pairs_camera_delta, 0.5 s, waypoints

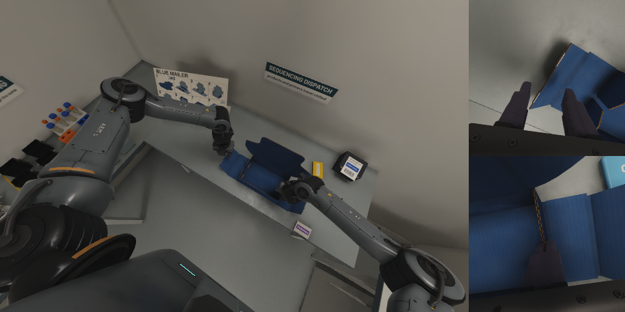R 253 173 802, 14 15 98, 85 48 -20, 2. L -51 -12 831, 0 38 92, 98 19 -8, 45. Base. Camera 1666, 0 -39 -92

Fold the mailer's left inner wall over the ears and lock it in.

R: position x=+0 y=+4 z=+5 rotation rx=+0.4 ry=+0.2 rz=-0.3 grip=-2 | L: position x=-40 y=+9 z=+72 rotation rx=+0.2 ry=+6.5 rz=+18.7 | base forward=+0 left=+0 turn_left=+0.0
